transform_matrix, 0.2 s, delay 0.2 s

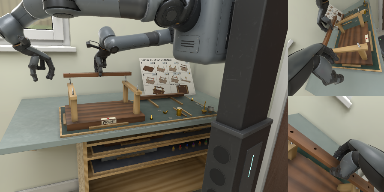R 587 212 222, 0 2 -100, 98 -21 0, 24, tips 16 25 123, 25 66 125, 6 66 125, -13 42 57. L 516 504 239, -1 1 -100, -37 93 1, 45, tips 16 -16 124, 26 -77 125, 6 -77 124, -13 -41 66. Base. Camera -419 670 432, 76 -58 -29, -60 -80 4
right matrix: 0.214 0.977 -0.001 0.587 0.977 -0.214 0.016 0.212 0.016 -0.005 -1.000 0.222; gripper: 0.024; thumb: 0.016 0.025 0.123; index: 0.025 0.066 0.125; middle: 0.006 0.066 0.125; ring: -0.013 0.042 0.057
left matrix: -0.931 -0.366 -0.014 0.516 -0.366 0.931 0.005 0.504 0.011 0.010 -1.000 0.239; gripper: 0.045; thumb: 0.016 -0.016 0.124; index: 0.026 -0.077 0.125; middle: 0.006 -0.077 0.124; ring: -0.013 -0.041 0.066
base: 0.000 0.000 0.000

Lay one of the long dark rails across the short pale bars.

right matrix: 0.222 0.975 -0.002 0.588 0.975 -0.222 0.014 0.211 0.013 -0.005 -1.000 0.210; gripper: 0.009; thumb: 0.018 0.046 0.117; index: 0.024 0.055 0.122; middle: 0.006 0.055 0.121; ring: -0.013 0.041 0.057
left matrix: -0.930 -0.366 -0.014 0.515 -0.366 0.931 0.006 0.503 0.011 0.011 -1.000 0.239; thumb: 0.017 -0.015 0.124
